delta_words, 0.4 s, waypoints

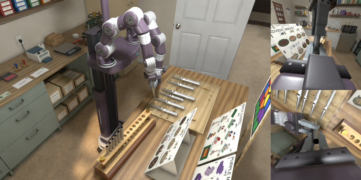R 112 843 1108, 12 95 30, 15 28 -95, 22. L 120 890 1125, -25 -8 -96, -96 12 24, 21. Base. Camera 1147, 0 63 77, 100 0 0

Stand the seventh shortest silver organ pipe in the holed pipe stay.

R right 0 tipaway 0 close 13 L left 1 tipaway 0 open 15 B500500500
